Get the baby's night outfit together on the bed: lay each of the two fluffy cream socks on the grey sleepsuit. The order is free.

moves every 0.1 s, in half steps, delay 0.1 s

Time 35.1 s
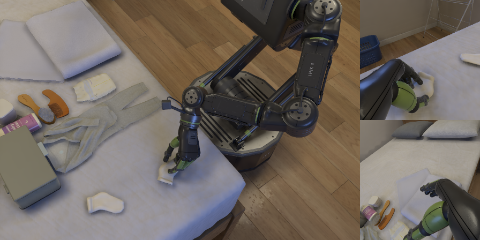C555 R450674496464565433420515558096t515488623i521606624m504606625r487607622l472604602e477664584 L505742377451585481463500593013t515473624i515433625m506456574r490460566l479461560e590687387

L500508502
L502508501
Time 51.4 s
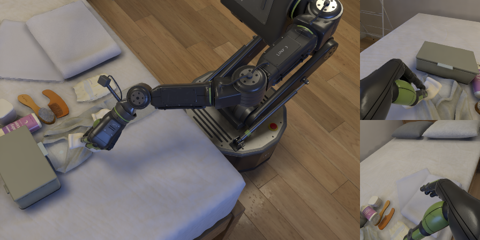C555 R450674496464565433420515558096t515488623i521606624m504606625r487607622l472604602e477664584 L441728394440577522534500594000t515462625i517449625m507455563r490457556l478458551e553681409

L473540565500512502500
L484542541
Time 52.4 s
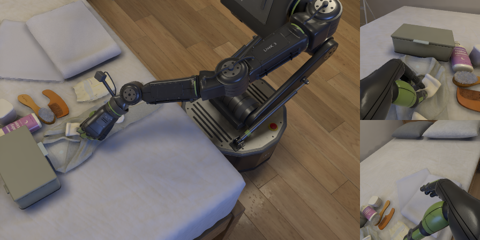C555 R450674496464565433420515558096t515488623i521606624m504606625r487607622l472604602e477664584 L435742407441577526541500591006t515468624i516438626m507456570r490459562l479460556e548687419

Lt501507499i500494499m500501503r500500502l500500502
Lt500501500m500500502r500500502
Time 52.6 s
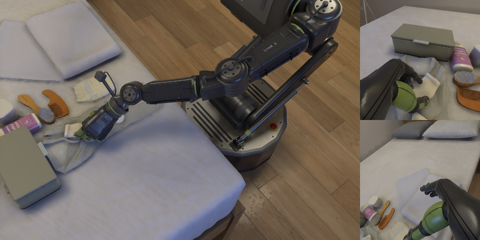C555 R450674496464565433420515558096t515488623i521606624m504606625r487607622l472604602e477664584 L435742407441577526541500591022t515479624i515427625m507456573r490460564l478460556e548687419

Lt500499500
Li500501500l500500501
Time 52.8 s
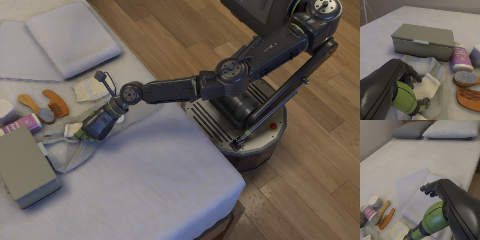C555 R450674496464565433420515558096t515488623i521606624m504606625r487607622l472604602e477664584 L435742407441577526541500591023t515479624i515427625m507457574r490460566l478460558e548687419

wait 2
L504484499t500512500i500488500l501501501
L506468499
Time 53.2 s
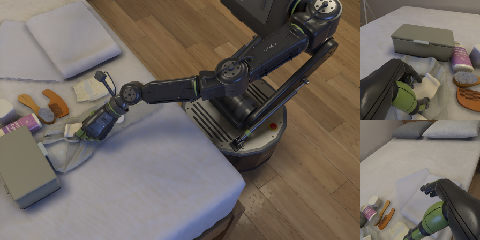C555 R450674496464565433420515558096t515488623i521606624m504606625r487607622l472604602e477664584 L435742407441577526540500591022t515479624i515428625m507456574r490460566l478460559e548687419

L512452497
L520440499500498498500
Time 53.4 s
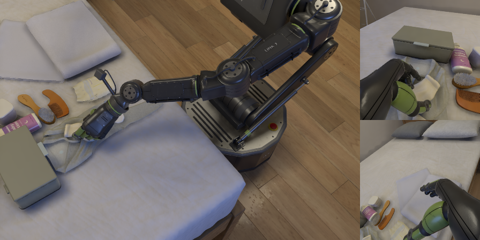C555 R450674496464565433420515558096t515488623i521606624m504606625r487607622l472604602e477664584 L435739407441577526540500591035t515487624i515419625m507456574r490460566l479461559e548686417

L538430497499496496500
L555428496499496496500
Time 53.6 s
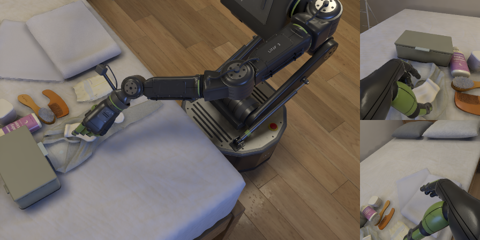C555 R450674496464565433420515558096t515488623i521606624m504606625r487607622l472604602e477664584 L437733407441577525540500592039t515490624i515416625m507456574r490460566l479461560e551683412

L569436495499494496500
L579446494499494494500
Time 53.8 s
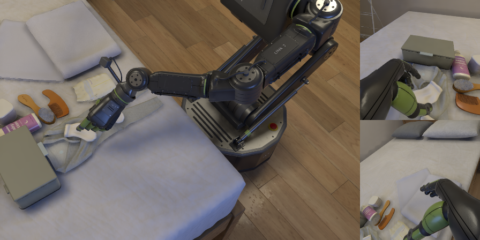C555 R450674496464565433420515558096t515488623i521606624m504606625r487607622l472604602e477664584 L443725406442578523538501592040t515491624i515416625m507456574r490460566l479461560e555679405

L585456493500496494500
L585466493500496494500
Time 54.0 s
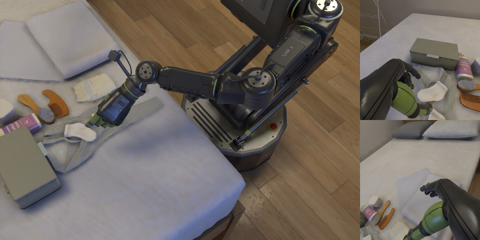C555 R450674496464565433420515558096t515488623i521606624m504606625r487607622l472604602e477664584 L451719405443579521536501593040t515491624i515416625m507456574r490460566l479461560e561675399

L577476493499496494500
L564482494499496496500
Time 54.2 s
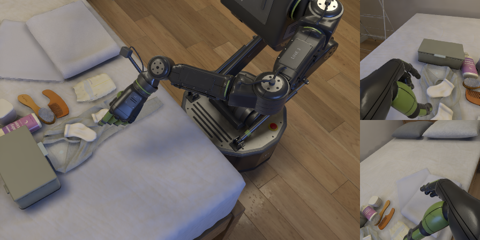C555 R450674496464565433420515558096t515488623i521606624m504606625r487607622l472604602e477664584 L460716404444580520534500594040t515491624i515416625m507456574r490460566l479461560e568673393

L550486496
L536490497501498498500
